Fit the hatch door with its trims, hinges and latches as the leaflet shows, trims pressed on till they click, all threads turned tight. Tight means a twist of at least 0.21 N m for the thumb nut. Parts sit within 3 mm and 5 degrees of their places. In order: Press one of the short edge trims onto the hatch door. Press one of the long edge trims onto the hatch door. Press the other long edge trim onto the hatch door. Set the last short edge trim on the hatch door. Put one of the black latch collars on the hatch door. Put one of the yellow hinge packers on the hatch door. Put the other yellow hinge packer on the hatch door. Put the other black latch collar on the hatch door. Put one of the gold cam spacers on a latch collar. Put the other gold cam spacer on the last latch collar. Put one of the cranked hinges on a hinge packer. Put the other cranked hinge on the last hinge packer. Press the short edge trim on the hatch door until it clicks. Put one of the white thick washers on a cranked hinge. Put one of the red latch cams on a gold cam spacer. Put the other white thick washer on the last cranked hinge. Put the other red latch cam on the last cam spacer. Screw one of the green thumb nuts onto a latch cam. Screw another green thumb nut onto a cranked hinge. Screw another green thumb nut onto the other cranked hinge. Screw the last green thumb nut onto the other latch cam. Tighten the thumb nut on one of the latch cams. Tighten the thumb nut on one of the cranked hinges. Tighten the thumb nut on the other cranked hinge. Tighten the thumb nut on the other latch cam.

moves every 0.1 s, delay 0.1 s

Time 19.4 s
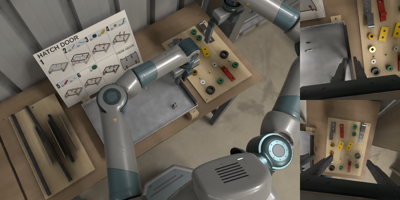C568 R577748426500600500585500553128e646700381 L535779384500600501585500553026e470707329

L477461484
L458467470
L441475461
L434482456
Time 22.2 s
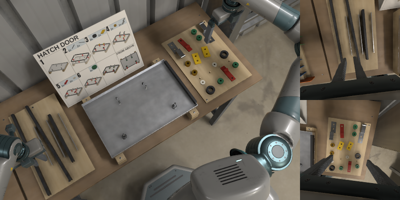C568 R577747426500600500585500553128e646700381 L388770289501600501585499553026e387707202

L483514488
L493507494
hold
hold
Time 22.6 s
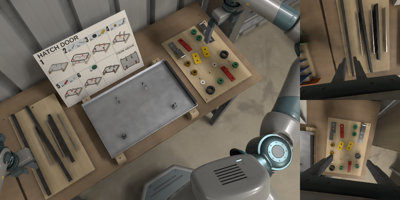C568 R577748426500600500585500553128e646700381 L382774285501600501585499553026e387708199

hold
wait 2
L502499500
hold
hold
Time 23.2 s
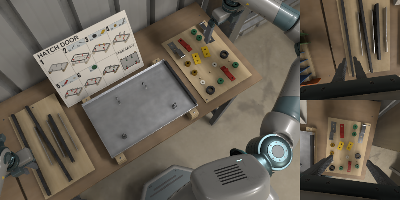C568 R577747426500600500585500553128e646700381 L382775285500600500585500553026e387708199

hold
hold
L495500509
L489501519
L483504528
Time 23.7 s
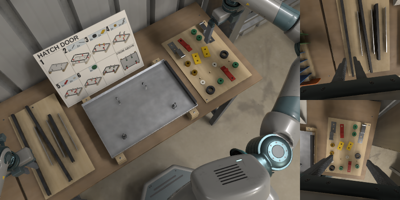C568 R577747426500600500585500553128e646700381 L382775286500600501585500553026e387708200

L481507531
L480510531
L481513529
L484518525
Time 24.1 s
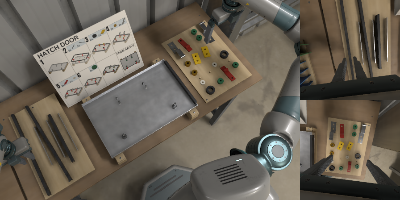C568 R577748426500600500585500553128e646700381 L375778297501600500585499553026e385710214

L488523519
L493525512e499506517
L497523505
L499518501
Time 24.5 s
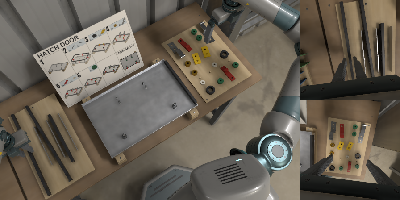C568 R577748426500600500585500553128e646700381 L371786304501600500585499553026e384712220

L500513499
L500508498
hold
hold
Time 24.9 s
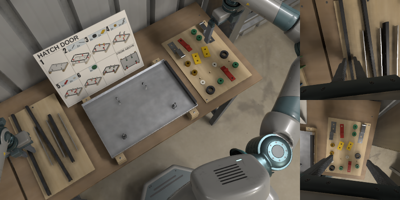C568 R577747426500600500585500553128e646700381 L370790304500600500585500553026e384713220

L501499500500500500474
hold
hold
hold
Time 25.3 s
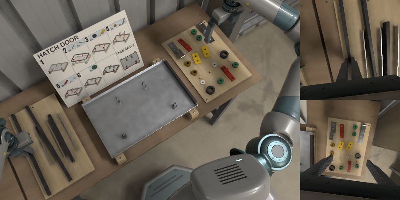C568 R577747426500600500585500553128e646700381 L370790304500600500585500553011e384713220

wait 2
L502482500
L506467503500498500500
L522457517500490500500
L540461530500482500500
